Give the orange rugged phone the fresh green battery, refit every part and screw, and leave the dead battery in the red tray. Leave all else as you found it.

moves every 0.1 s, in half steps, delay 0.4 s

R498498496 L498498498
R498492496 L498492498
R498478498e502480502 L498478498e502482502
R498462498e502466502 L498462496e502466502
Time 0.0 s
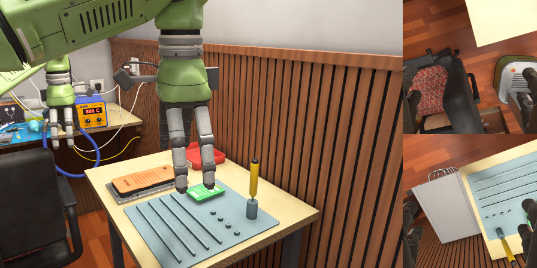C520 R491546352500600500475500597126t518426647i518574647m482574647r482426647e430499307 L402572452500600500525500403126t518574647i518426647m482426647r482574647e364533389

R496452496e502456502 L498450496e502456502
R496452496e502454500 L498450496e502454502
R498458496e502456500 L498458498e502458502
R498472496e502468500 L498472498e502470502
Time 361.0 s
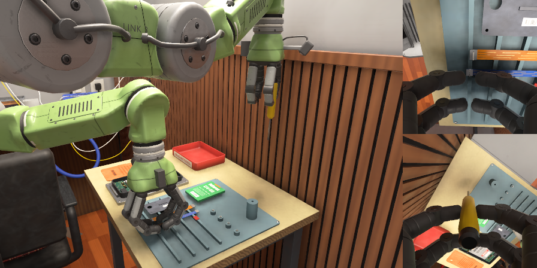C520 R532539407500600500461500408011t519486630i518513631m482506630r482494630e487504351 L476594374508599485585501553009t518513630i518487631m482490630r482510630e395538375

Ri503486492
Ri503486492
Ri503486492 Lt500502503i500498502m500498503r500503502
Ri503486492 Lt500515512i500485511m500485512r500515511
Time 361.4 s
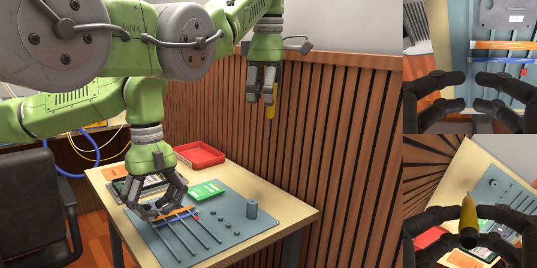C520 R532539407500600500461500408011t519486630i518513631m482506630r482494630e487504351 L476586374508599486585500553009t518513630i518487631m482487630r482512631e395536375

Ri503486492 Lt500537518i500463518m500463518r500538518
Ri503486492 Lt500549514i500450514m500450514r500551514
Ri503486492 Lt500541505i500455505m500455505r500546505
Ri503486492 Lt500527498i500471498m500471498r500528498
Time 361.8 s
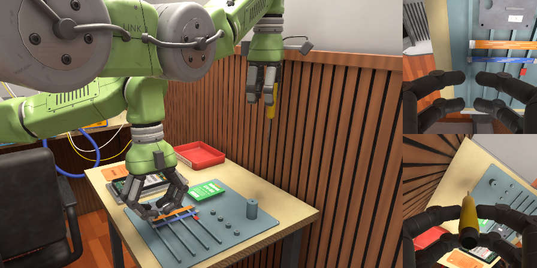C520 R532539407500600500461500408011t519486630i518513631m482506630r482494630e487504351 L477586374508599486585500553012t518514632i518486632m482486632r482513632e395536375

Ri503486492 Li500487497m500487497
hold
Lr500502499
L494498512502500500500t500490500i500505500m500505500r500495500
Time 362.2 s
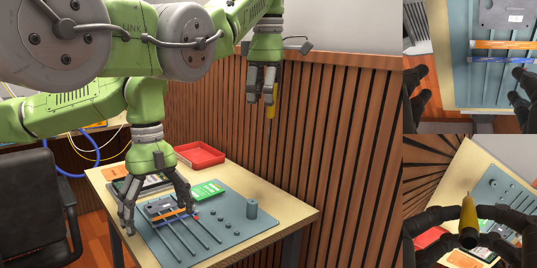C520 R532539407500600500461500408011t519486630i518513631m482506630r482494630e487504351 L477586374508599486585501553115t518565649i518434649m482434649r482567649e395536375

L485498538504500502500t500487500i500511500m500511500r500489500
Ri503486492 L478496565506500502500t500489500i500512500m500511500r500489500
Ri503486492 L472492587508500504500t500493499i500511499m500511499r500490499
Ri503486492 L468492597510498506500t500495500i500511500m500511500r500490500
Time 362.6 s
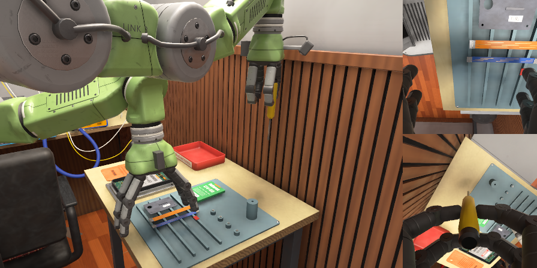C520 R532539407500600500461500408011t519486630i518513631m482506630r482494630e487504351 L477586374508599486585500553126t518574647i518426647m482426647r482573647e395536375

Ri503486492 L467492601512498506500t500495500i500512500m500511500r500489500
Ri503486492 L467494601512500506500t500495500i500512500m500512500r500489500
Ri503486492 L467494601510500506500t500494500i500505500m500504500r500490500
Ri503486492 L470492591510500506500t500493500i500505500m500504500r500496500
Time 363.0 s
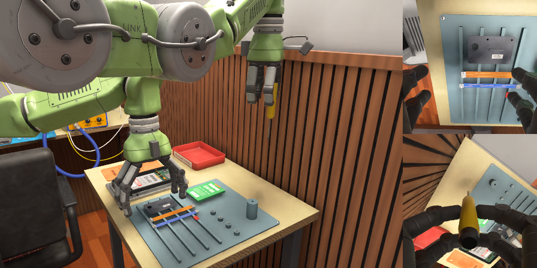C520 R532539407500600500461500408011t519486630i518513631m482506630r482494630e487504351 L472585389506599490585500553102t518559647i518441647m482441647r482559647e394535376

Ri503486492 L474494575508500504500t500492500m500503500r500497500
Ri503486492 L480494562506500502500t501500500i500507500m500507500r500495500
Ri503486492 L485496550t500492500i500519498m500520498r500480498
Ri503486492 L489500534t500499500i500499500m500501500r500500499
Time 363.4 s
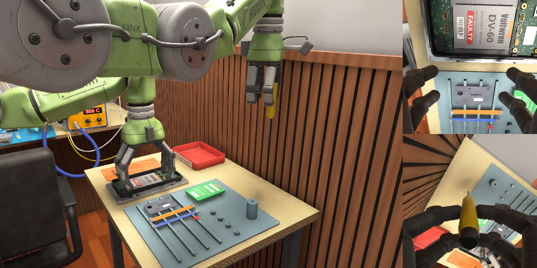C520 R532539407500600500461500408011t519486630i518513631m482506630r482494630e487504351 L465583411502600497585500553084t518552647i518452647m482451647r482547647e395533380

Ri503486492 L494510516t500497500i500495500r500505500
Ri503486492 L496510504
Ri503486492
Ri503486492 L500500498
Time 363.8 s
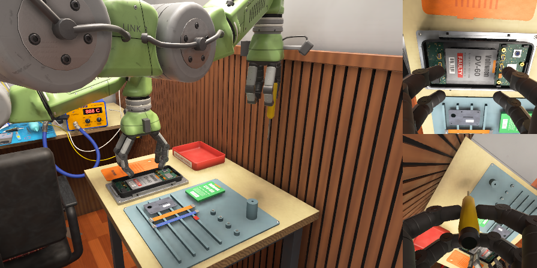C520 R532539407500600500461500408011t519486630i518513631m482506630r482494630e487504351 L461583425500600499585500553064t518544647i518465646m482464646r482535646e396532383

Ri503486492
Ri503486492
Ri503486492
Ri503486492
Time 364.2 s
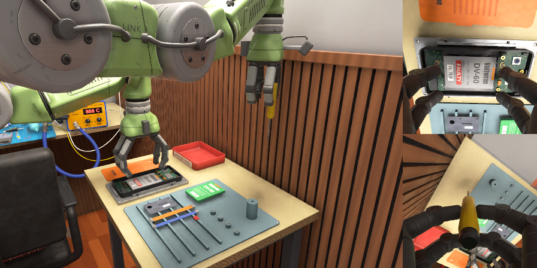C520 R532539407500600500461500408011t519486630i518513631m482506630r482494630e487504351 L460584425500600500585500553073t519545647i518456646m482456647r482545647e396532383

Ri503486492
Ri503486492
Ri503486492 L498508498
Ri503486492 L498526498
Ri503486492 L498536498
Ri503486492 L498530500
Ri503486492 L498518500
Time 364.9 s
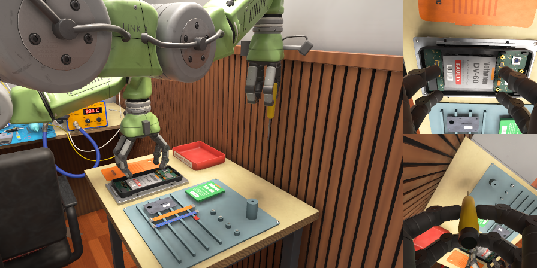C520 R532539407500600500461500408011t519486630i518513631m482506630r482494630e487504351 L461585425500600500585500553073t519545647i518455646m482456647r482545647e396532383

Ri503486492 L498510498
Ri503486492 L498506498
Ri503486492 Lt500501500
Ri503486492 L498506498500500502500
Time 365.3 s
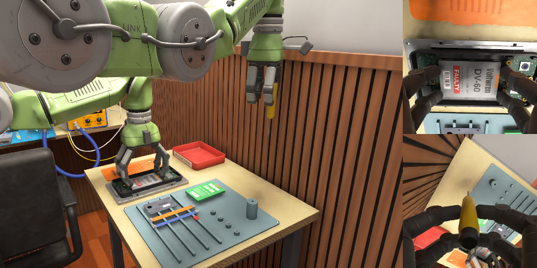C520 R532539407500600500461500408011t519486630i518513631m482506630r482494630e487504351 L460591425500600500585500553073t519545647i518455646m482456647r482545647e396534383

Ri503486492 Lm500499500
Ri503486492
Ri503486492 Lt500495500i500505500m500505500r500495500
Ri503486492
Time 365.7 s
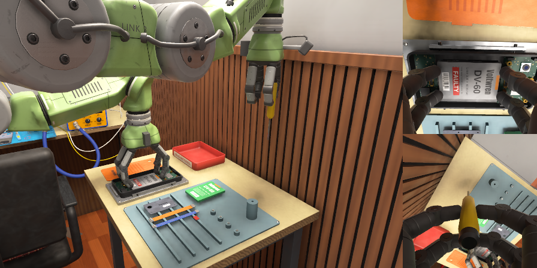C520 R532539407500600500461500408011t519486630i518513631m482506630r482494630e487504351 L461592425501600500585499553073t519545647i518455646m482456647r482545647e396535383

Ri503486492 Li500505500r500495500
Ri503486492 Lt500499500i500501500m500505500r500495500
Ri503486492 Lm500505500r500495500
Ri503486492 Lm500505500r500495500
Ri503486492 Lm500505500r500499500
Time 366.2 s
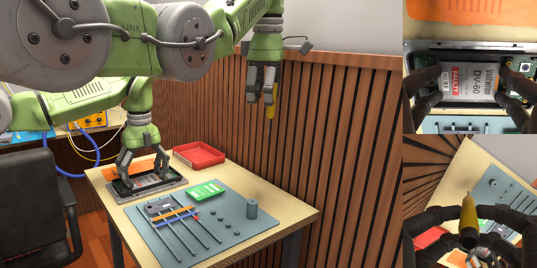C520 R532539407500600500461500408011t519486630i518513631m482506630r482494630e487504351 L461592426500600501585499553070t519543647i518457646m482456646r482541647e396535383

Ri503486492 Lt500496500i500506500m500506500r500495500
Ri503486492 Lt500493500i500510500m500510500r500490499
Ri503486492
Ri503486492 Lt500492499i500512499m500512499r500489498
Ri503486492 Lt500491499i500513499m500513499r500487498
Ri503486492 Lt500490499i500515499m500515499r500486498
Ri503486492 Lt500494499i500516498m500516498r500484497
Ri503486492 Lt500494499i500517498m500517498r500482497
Ri503486492 Lt500495500i500518498m500518498r500480497
Ri503486492 Li500519497m500519497r500478496
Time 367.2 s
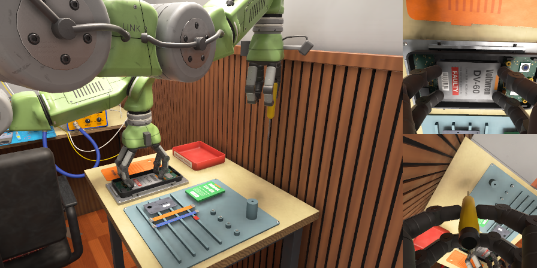C520 R532539407500600500461500408011t519486630i518513631m482506630r482494630e487504351 L461592425500600500585500553064t519538646i518457646m482457646r482540647e396535383

Ri503486492 Lt500497500i500521497m500521497r500477496
Ri503486492 Lt500497499i500522496m500522496r500475495
Ri503486492 Lt500496499i500524496m500524496r500474495
Ri503486492 Lt500496499i500525496m500525496r500472495
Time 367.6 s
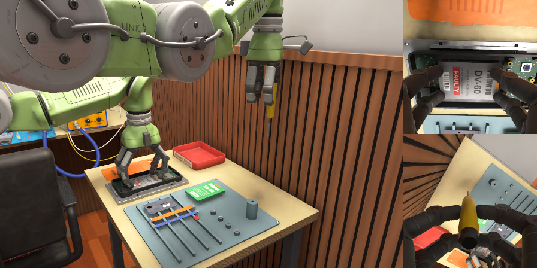C520 R532539407500600500461500408011t519486630i518513631m482506630r482494630e487504351 L460592425500600500585500553057t519531645i518459646m482458646r482541647e396535383

Ri503486492 Lt500499500i500522497m500522497r500475496
Ri503486492 Lt500507501i500512499m500512499r500486498
Ri503486492 Lt500516502i500499500m500499500r500499500
Ri503486492 Lt500517502i500496500m500496500r500504500
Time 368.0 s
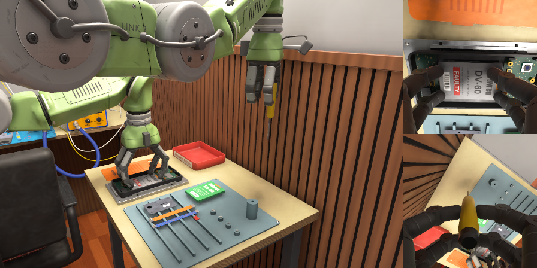C520 R532539407500600500461500408011t519486630i518513631m482506630r482494630e487504351 L460592425500600500585500553052t519527645i518459646m482459646r482541647e396535383

Ri503486492 Lt500513501i500495500m500495500
Ri503486492 Lt500511501r500506500
Ri503486492 Lt500504500i500496500m500496500r500503500
Ri503486492
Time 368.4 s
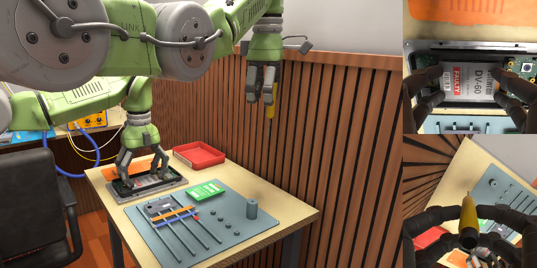C520 R532539407500600500461500408011t519486630i518513631m482506630r482494630e487504351 L460592425500600500585500553061t519535646i518458647m482458647r482541647e396535383

Ri503486492 Lt500505500
Ri503486492 Lr500503500
Ri503486492 Lt500505500i500501500m500495501
Ri503486492 Lt500506500
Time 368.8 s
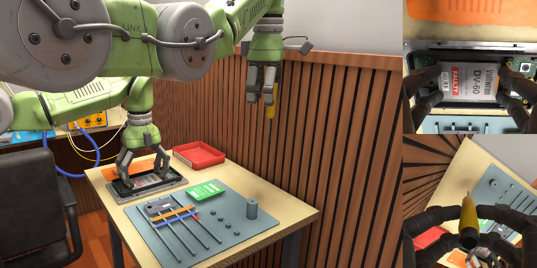C520 R532539407500600500461500408011t519486630i518513631m482506630r482494630e487504351 L461592426500600500585500553071t519542647i518456646m482456646r482544647e396535383

Ri503486492 L498494498
Ri503486492 L498478498t500506500m500494501
Ri503486492 L500458498t500506500m500499500r500501500
Ri503486492 L498450498t500499500m500502499r500499500
Ri503486492 L498462498t500497500m500503499
Ri503486492 L498490498t500496500
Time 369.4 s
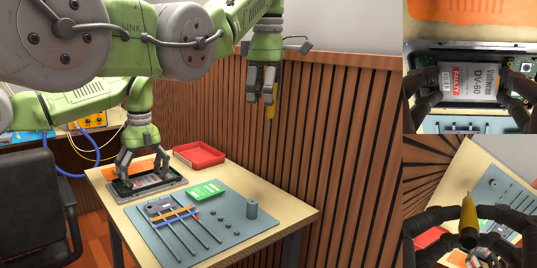C520 R532539407500600500461500408011t519486630i518513631m482506630r482494630e487504351 L460591425500600500584500553076t519546647i518454646m482453647r482546647e396534383

Ri503486492 L498506498m500501500r500499500
Ri503486492
Ri503486492
Ri503486492
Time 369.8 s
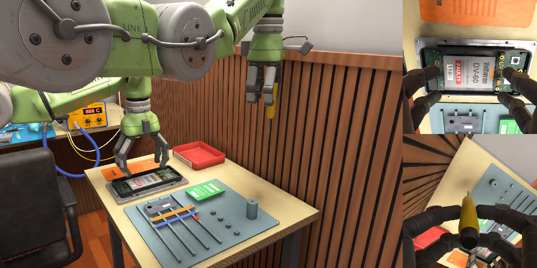C520 R532539407500600500461500408011t519486630i518513631m482506630r482494630e487504351 L460583425500600500585500553077t519547647i518454646m482454647r482546647e396532383

Ri503486492
Ri503486492
Ri503486492
Ri503486492
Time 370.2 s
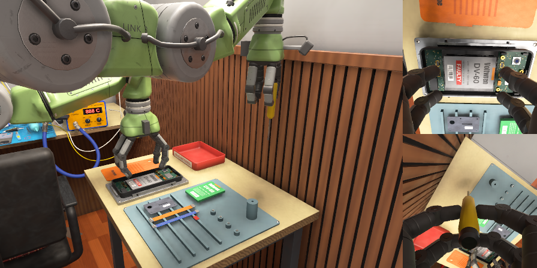C520 R532539407500600500461500408011t519486630i518513631m482506630r482494630e487504351 L460584425500600500585500553075t519545647i518454646m482455646r482546647e396532383

Ri503486492
Ri503486492 L500510498
Ri503486492 L500528498
Ri503486492 L498536498
Ri503486492 L498530500
Ri503486492 L498520500
Ri503486492 L498512498
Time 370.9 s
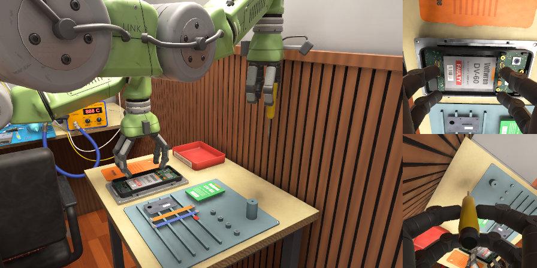C520 R532539407500600500461500408011t519486630i518513631m482506630r482494630e487504351 L461586425500600500585500553075t519545647i518454646m482455646r482546647e396533383

Ri503486492 L498506498
Ri503486492
Ri503486492
Ri503486492
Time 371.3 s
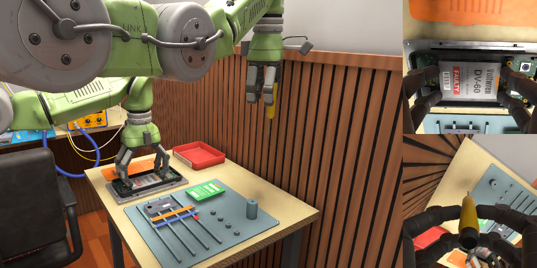C520 R532539407500600500461500408011t519486630i518513631m482506630r482494630e487504351 L460592425500600500585500553075t519545647i518454646m482455646r482546647e396535383

Ri503486492
Ri503486492 Lt500495500i500506500m500505500r500495500
Ri503486492 Li500511500
Ri503486492 Li500505500m500505500r500495500
Ri503486492 Lt500495500i500505500m500505500r500495500
Ri503486492 Li500501500m500505500r500495500
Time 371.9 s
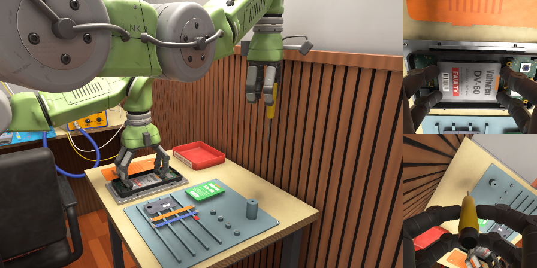C520 R532539407500600500461500408011t519486630i518513631m482506630r482494630e487504351 L460592426500600501585499553074t519545646i518454646m482455646r482545647e396535383

Ri503486492 Lt500495500m500501500r500495500
Ri503486492 Li500501500r500499500
Ri503486492 Lt500495500i500501500m500501500r500500499
Ri503486492 Lt500495500i500501500m500501500r500501500
Ri503486492 Li500508500m500508500r500492499
Ri503486492 Lt500485498i500521497m500521497r500480496
Ri503486492 Lt500477496i500533493m500533493r500468492
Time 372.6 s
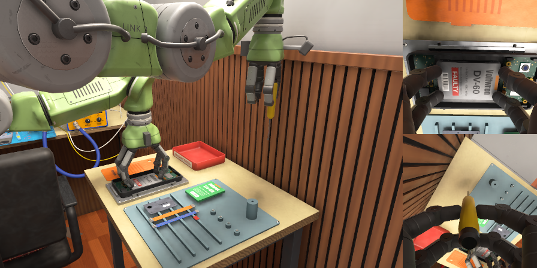C520 R532539407500600500461500408011t519486630i518513631m482506630r482494630e487504351 L461592426500600501585499553070t519543647i518457646m482457646r482539647e396535383

Ri503486492 Lt500478495i500535492m500535492r500465491
Ri503486492 Lt500488497
Ri503486492 Lt500513503i500505500m500506500r500493500
Ri503486492 Li500506500r500490500
Ri503486492 Lm500507500r500489499
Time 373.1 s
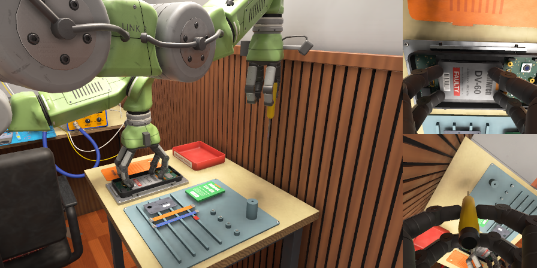C520 R532539407500600500461500408011t519486630i518513631m482506630r482494630e487504351 L460592425500600500585500553050t519525644i518459646m482459646r482541646e396535383

Ri503486492 Li500508500r500488499
Ri503486492 L500506498i500510500m500510500r500488499
Ri503486492 Lt500511501i500502500m500502500r500497500
Ri503486492 Lt500515501i500500499m500500499r500499500
